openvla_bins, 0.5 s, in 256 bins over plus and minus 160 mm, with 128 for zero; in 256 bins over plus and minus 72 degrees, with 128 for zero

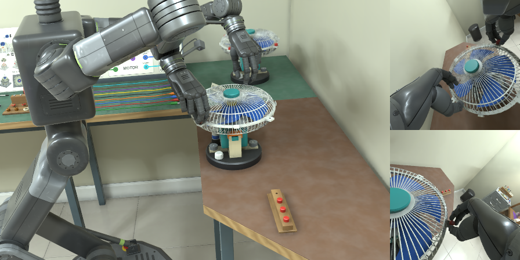R 11 -34 1127, 16 88 44, 50 31 -81, 7, tips 15 34 124, 24 59 125, 6 54 125, -10 43 56, -22 42 51. L 147 -163 1264, 7 88 47, -45 -39 80, 41, tips 15 -20 124, 24 -76 126, 6 -75 125, -10 -40 66, -21 -39 60. Camera 688, -7 -88 -47

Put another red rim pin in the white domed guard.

128 112 118 127 127 127 66 128 122 128 128 133 128 128 138 129 128 126 134 128 127 133 128 127 128 128 128 128 107 128 128 128 128 128 128 128 128 128 128 128 128 128 128 128
